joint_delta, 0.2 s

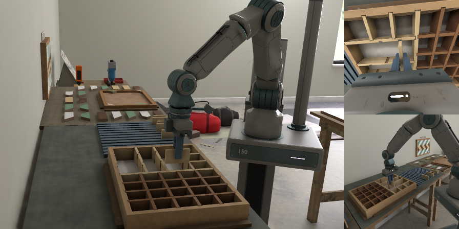R joints 5 33 -35 106 24 48 10, 476 -259 84, 0 -1 -100, 88 47 -1, 8. Torso joints 487. Base. Camera 1538 -55 502, -94 -20 -26, -22 97 5

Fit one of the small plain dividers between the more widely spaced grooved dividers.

R505507504500504498496492 B500500500
